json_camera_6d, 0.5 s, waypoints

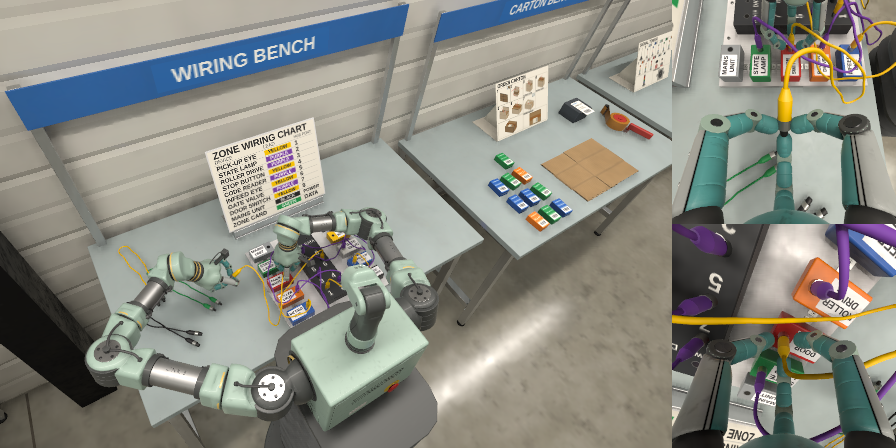R -171 164 1477, -10 64 76, -84 35 -41, 26, tips 0 -21 146, 18 11 147, -18 10 146. L -331 175 1350, 47 24 85, 81 24 -53, 13, tips 0 16 132, 13 -8 132, -11 -6 132. Base. Camera 1332, 9 -63 -77
{"right": {"position": [-0.171, 0.164, 1.477], "rotation": [0.529, 0.684, -0.502, -0.842, 0.351, -0.409], "gripper": 0.026, "thumb": [0.000, -0.021, 0.146], "index": [0.018, 0.011, 0.147], "middle": [-0.018, 0.010, 0.146]}, "left": {"position": [-0.331, 0.175, 1.350], "rotation": [0.334, -0.939, 0.082, 0.814, 0.244, -0.527], "gripper": 0.013, "thumb": [0.000, 0.016, 0.132], "index": [0.013, -0.008, 0.132], "middle": [-0.011, -0.006, 0.132]}, "base": [0.000, 0.000, 0.000]}

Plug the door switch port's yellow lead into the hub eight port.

{"right": {"position": [-0.168, 0.144, 1.453], "rotation": [0.529, 0.684, -0.502, -0.842, 0.351, -0.409], "gripper": 0.026, "thumb": [0.000, -0.021, 0.146], "index": [0.018, 0.011, 0.146], "middle": [-0.019, 0.011, 0.147]}, "left": {"position": [-0.331, 0.175, 1.350], "rotation": [0.334, -0.939, 0.082, 0.814, 0.243, -0.527], "gripper": 0.000, "thumb": [0.000, 0.009, 0.127], "index": [0.005, 0.002, 0.125], "middle": [-0.011, -0.005, 0.132]}, "base": [0.000, 0.000, 0.000]}
